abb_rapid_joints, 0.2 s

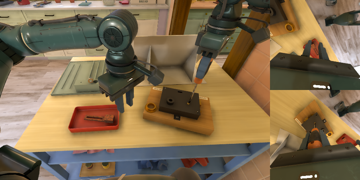R joints 116 17 -103 77 -65 91 -12, 501 -58 231, -1 0 -100, -94 35 1, 33. L joints 97 44 -80 127 102 -99 -31, 338 140 172, 1 0 -100, -91 41 -1, 25. Torso joints 365. Base. Head 19 42. Camera 108 28 460, 70 25 -67, 33 -94 0
T_ROB_R: MoveAbsJ [115.7,16.9,-103.5,76.8,-64.5,90.8,-12.3], vmax, fine, tool0;
T_ROB_R: g_MoveTo 33.0;
T_ROB_L: MoveAbsJ [96.7,44.4,-80.3,126.5,102.0,-98.5,-30.7], vmax, fine, tool0;
T_ROB_L: g_MoveTo 24.6;
Set_torso [365.3];
Set_base [0.0,0.0,0.0];
Set_head [19.5,42.0];

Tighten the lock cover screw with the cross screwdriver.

T_ROB_R: MoveAbsJ [113.7,17.1,-100.4,76.5,-67.2,92.8,-38.2], vmax, fine, tool0;
T_ROB_R: g_MoveTo 0.0;
T_ROB_L: MoveAbsJ [96.6,44.4,-80.4,126.6,101.9,-98.5,-30.7], vmax, fine, tool0;
Set_base [0.0,0.1,0.0];
Set_head [19.4,42.0];
